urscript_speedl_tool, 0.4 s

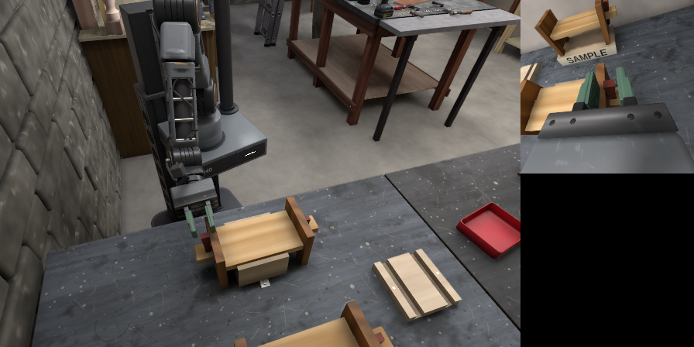R -110 563 420, 33 24 -91, -95 7 -32, 30. Base. Camera 715, 2 69 73, 100 -3 0

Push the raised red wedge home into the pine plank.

speedl(in_tool([0.031, 0.020, 0.006, -0.03, -0.43, -0.09]), a=5)
rq_move(175)
set_base([0.000, 0.000, 0.000])
